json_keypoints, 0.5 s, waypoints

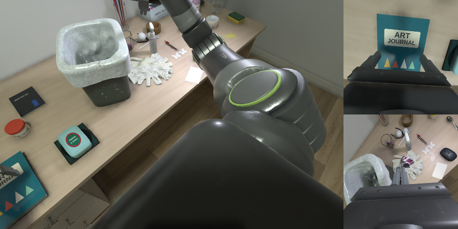R 631 -459 315, 47 -23 -85, -66 -73 -17, 2. L 563 235 71, 24 0 -97, 0 -100 0, 110. Camera 105 -53 627, 38 -40 -83, -72 -69 0
{"right": {"points": [575.1, -431.3, 416.7, 638.6, -451.4, 316.4, 624.3, -467.1, 312.8]}, "left": {"points": [533.9, 234.6, 187.9, 563.0, 169.7, 71.4, 563.0, 299.7, 71.5]}}

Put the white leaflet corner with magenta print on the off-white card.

{"right": {"points": [488.6, -537.3, 295.6, 527.5, -561.2, 184.2, 512.3, -574.2, 183.5]}, "left": {"points": [534.1, 234.6, 187.8, 563.2, 169.6, 71.4, 563.2, 299.6, 71.4]}}
